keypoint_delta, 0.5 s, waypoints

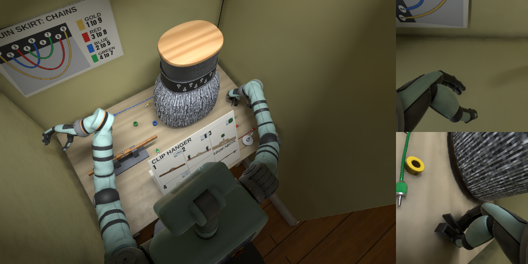R 303 1171 739, 23 95 20, -94 17 31, 17, tips 13 24 104, 18 54 105, 3 54 106. L -439 888 330, -50 65 -57, 86 40 -31, 44, tips 12 -11 105, 17 -67 106, 3 -67 105. Base. Camera 1890, 8 91 41, 100 -9 0

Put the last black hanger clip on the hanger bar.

R500498500484503505516497495t500505499i500492499m500492500 L500500500504502499496498502t500500500i500501500m500500500 B500500500
